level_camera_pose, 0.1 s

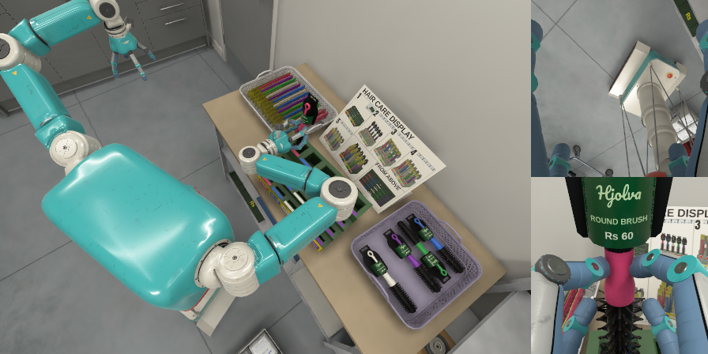R 147 698 554, 79 0 61, 43 72 -55, 39, tips 0 -17 122, 18 0 122, 0 35 123, -35 0 122. L -450 663 791, 1 100 0, 78 -1 63, 126, tips 0 73 123, 73 0 123, 0 -73 123, -73 0 123. Base. Camera 981, 3 89 46, 100 -4 0
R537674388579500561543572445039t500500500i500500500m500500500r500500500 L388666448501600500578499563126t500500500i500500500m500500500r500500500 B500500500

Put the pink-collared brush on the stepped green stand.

R537675389580500560542572445024t500510496i484500491m502481494r518500495
